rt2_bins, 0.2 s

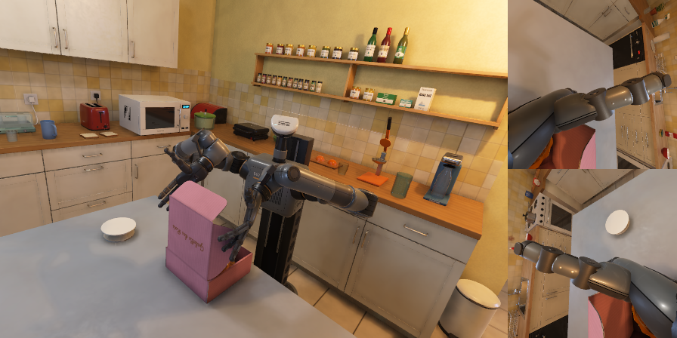R 655 -70 293, 91 39 -13, 16 -64 -75, 96, tips 122 6 51, 28 100 124, 6 153 101, -20 128 111. L 688 144 292, 76 -64 -13, -34 -56 75, 96, tips 122 -5 51, 28 -100 125, 6 -155 100, -20 -126 113. Base. Camera 1199 519 677, -82 -46 -34, -53 84 13

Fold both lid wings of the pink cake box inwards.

0 131 138 128 144 145 125 0 128 128 128 128 128 128 128 128 128 128 128 128 128 118 127 119 148 130 0 128 128 128 128 128 128 128 128 128 128 128 127 128 128 128
